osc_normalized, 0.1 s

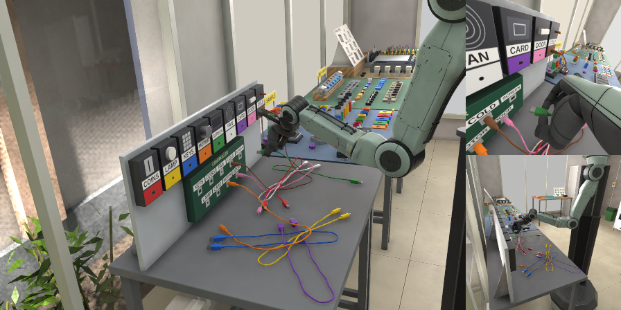R 317 -574 983, 38 -23 -90, -50 -87 2, 3, tips 22 40 128, 24 70 131, 8 54 75, -14 52 67. Base. Camera 831 767 1550, -26 -89 -36, -95 31 -8

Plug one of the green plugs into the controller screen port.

[0.049, -0.055, -0.037, 0.003, 0.008, -0.137, 1.00, 0.000, 0.000, 0.000, 0.000, 0.000, 0.000, 0.000, 0.000, 0.000, 0.000, 0.000, 0.000, 0.000, 0.000, 0.000]
